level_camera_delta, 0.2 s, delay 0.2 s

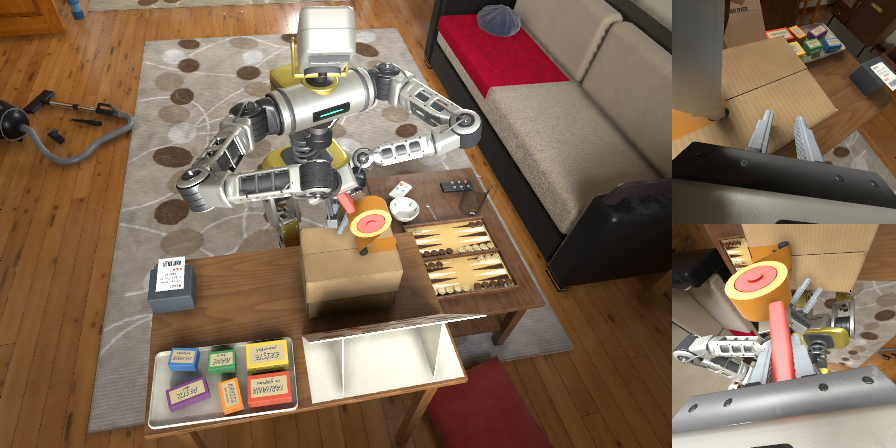R 44 792 777, 27 77 58, -88 44 -17, 22. L 38 1006 843, -37 66 -65, -87 1 50, 30. Base. Camera 1215, 3 76 65, 100 -4 0

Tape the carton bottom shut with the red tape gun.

R458508492502500494478 L501511500502500499500 B500500500
